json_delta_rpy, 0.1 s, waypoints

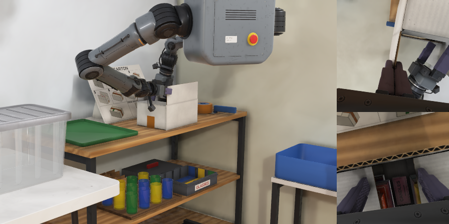R 677 -54 136, 28 12 -95, 40 -92 1, 94. L 501 -14 190, 42 -89 -18, 90 43 0, 6. Base. Camera -1669 1109 551, 87 -45 -19, -46 -89 1

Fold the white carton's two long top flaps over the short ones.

{"right": {"position": {"x": -1.0, "y": -0.3, "z": -1.8}, "rotation": {"roll": 0.3, "pitch": 0.2, "yaw": 0.2}}, "left": {"position": {"x": 6.0, "y": 2.7, "z": 0.0}, "rotation": {"roll": -2.4, "pitch": 5.2, "yaw": -0.1}, "grip": 0.00}, "base": {"forward": 0.2, "left": 0.0, "turn_left": 0.0}}
